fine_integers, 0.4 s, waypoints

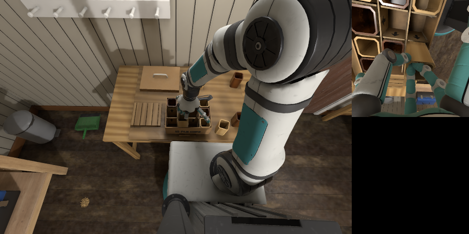R 360 145 185, -6 1 -100, -72 69 5, 6, tips 0 -11 145, 111 -36 130, 6 10 144, -5 9 145, -102 -33 138. Base. Camera 2 190 902, 42 2 -91, 4 -100 0
35973,14522,18474,12208,-28383,-530,584,0,-1104,14462,11100,-3592,12981,612,971,14437,-519,884,14463,-10186,-3293,13839,0,0,0

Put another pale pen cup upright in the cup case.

35940,14261,14025,12293,-28526,-897,0,0,54,13760,11126,-3619,12981,86,128,13914,35,12,13871,-10688,-3445,13327,5,-16,-3
